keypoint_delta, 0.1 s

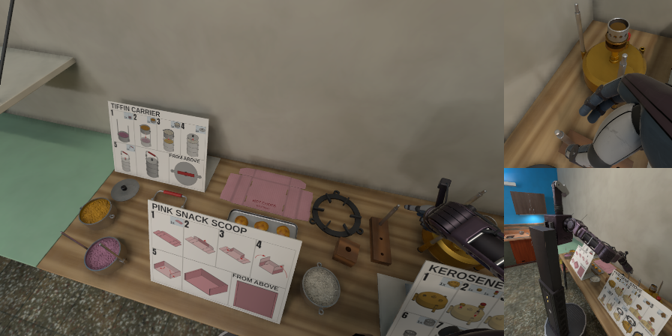R 459 594 319, -21 74 64, 92 36 -12, 34, tips 13 16 104, 20 63 105, 5 63 105, -8 34 55, -18 32 50. Base. Camera 817, 0 78 62, 100 0 0

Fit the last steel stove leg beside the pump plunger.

R482514492522503508517492508t500500500r500500500l500500500 B500500500
